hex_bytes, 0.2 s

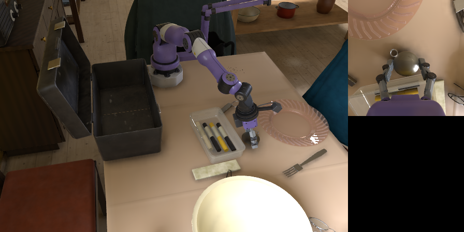R 259 734 685, 28 96 3, 12 0 -99, 57. Camera 763, 0 68 73, 100 0 0

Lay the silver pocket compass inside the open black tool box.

7D87A760F7C58109206BB
